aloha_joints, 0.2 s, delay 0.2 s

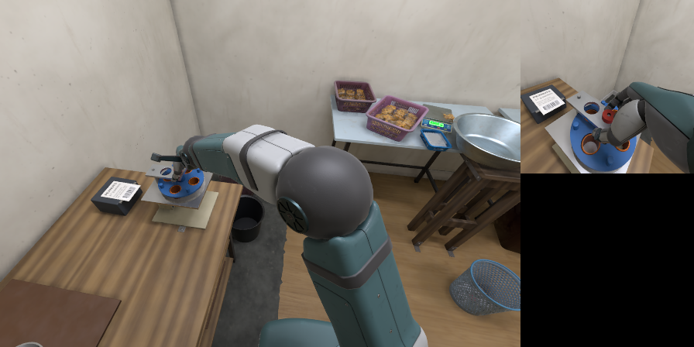R joints -50 28 93 12 43, 465 541 211, -14 47 -87, 95 30 1, 23, tips 16 22 124, 16 77 126, 6 44 74. Torso joints 536. Base. Camera 20 189 728, 68 12 -72, 18 -98 0
[-0.878, 0.495, 1.628, 0.213, 0.744, 0.24, 0.016, 0.022, 0.124, 0.016, 0.077, 0.126, 0.006, 0.044, 0.074, 0.536, 0.000, 0.000, 0.000]

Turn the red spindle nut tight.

[-0.835, 0.503, 1.608, 0.248, 0.724, 0.21, 0.016, 0.021, 0.124, 0.015, 0.069, 0.125, 0.006, 0.043, 0.074, 0.536, 0.000, 0.000, -0.001]
